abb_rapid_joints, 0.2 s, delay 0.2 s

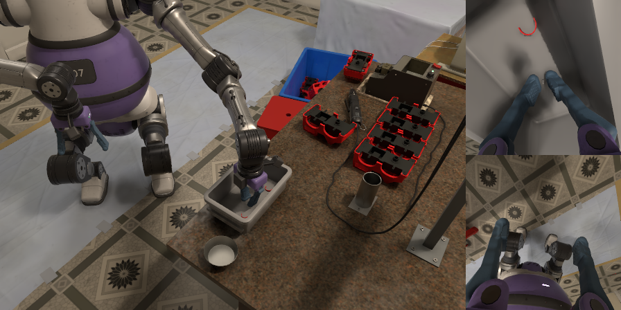R joints 97 3 -105 87 -82 76 -98, 443 45 148, 0 0 -100, 0 -100 0, 100. L joints 48 36 -28 52 44 -93 119, 583 482 19, 0 0 -100, 85 53 0, 10. Torso joints 12. Camera 1214 353 823, -71 9 -70, 14 99 -1
T_ROB_R: MoveAbsJ [97.2,3.4,-104.8,87.0,-81.9,76.1,-98.2], vmax, fine, tool0;
T_ROB_R: g_MoveTo 100.0;
T_ROB_L: MoveAbsJ [48.3,36.3,-27.8,52.4,44.2,-92.8,118.6], vmax, fine, tool0;
T_ROB_L: g_MoveTo 10.0;
Set_torso [12.2];

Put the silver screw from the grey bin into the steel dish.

T_ROB_R: MoveAbsJ [97.2,3.4,-104.8,86.9,-81.9,76.2,-98.2], vmax, fine, tool0;
T_ROB_L: MoveAbsJ [48.3,35.9,-27.9,51.7,44.0,-92.4,118.5], vmax, fine, tool0;
